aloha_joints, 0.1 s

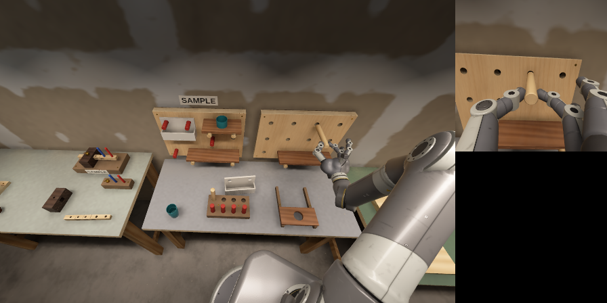R joints 16 52 6 118 -10 -95 121, 745 37 403, 91 42 1, 42 -91 0, 18, tips 0 -22 175, 30 95 176, 0 19 177, -30 95 176. Torso joints 950. Base. Head 28 50. Camera 8 193 1045, 57 30 -77, 47 -88 0
[0.282, 0.899, 0.108, 2.053, -0.167, -1.651, 2.119, 0.12, 0.000, -0.022, 0.175, 0.030, 0.095, 0.176, 0.000, 0.019, 0.177, -0.030, 0.095, 0.176, 0.950, 0.000, 0.000, 0.000, 0.488, 0.874]

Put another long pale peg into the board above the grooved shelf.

[0.280, 0.898, 0.109, 2.051, -0.166, -1.648, 2.118, 0.02, 0.000, 0.006, 0.161, 0.030, 0.096, 0.176, 0.000, -0.024, 0.152, -0.030, 0.094, 0.176, 0.950, 0.000, 0.000, 0.000, 0.488, 0.874]
